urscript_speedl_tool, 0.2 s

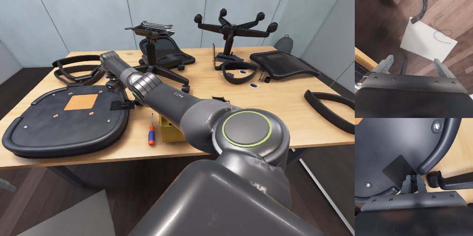R -288 491 611, 0 100 0, 39 0 92, 15. L -597 520 117, 0 100 0, -65 0 -76, 110. Camera 587, 0 73 69, 100 0 0

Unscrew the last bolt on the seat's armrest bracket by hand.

speedl(in_tool([-0.001, 0.002, 0.003, 0.01, -0.01, 0.70]), a=5) # right
rq_move(254) # right
speedl(in_tool([0.000, 0.000, 0.000, 0.00, 0.00, 0.00]), a=5) # left
rq_move(0) # left
